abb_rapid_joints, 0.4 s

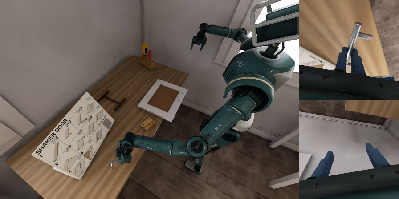R joints 59 72 -55 103 69 -98 91, 445 -444 1053, 9 -21 -97, 91 41 0, 75. L joints 32 59 -28 54 52 -65 36, 475 649 882, 21 26 -94, -77 64 1, 11. Torso joints 492. Base. Camera 211 807 1719, 32 -57 -75, -86 -51 2
T_ROB_R: MoveAbsJ [59.0,72.1,-54.7,102.6,69.0,-97.8,91.0], vmax, fine, tool0;
T_ROB_R: g_MoveTo 74.5;
T_ROB_L: MoveAbsJ [32.2,58.6,-28.2,54.4,52.1,-65.3,35.8], vmax, fine, tool0;
T_ROB_L: g_MoveTo 10.9;
Set_torso [491.6];
Set_base [0.0,0.0,0.0];

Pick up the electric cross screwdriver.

T_ROB_R: MoveAbsJ [59.0,72.2,-54.7,102.7,69.0,-97.7,91.0], vmax, fine, tool0;
T_ROB_L: MoveAbsJ [15.1,67.9,-30.7,88.3,32.9,-59.4,54.4], vmax, fine, tool0;
T_ROB_L: g_MoveTo 0.4;
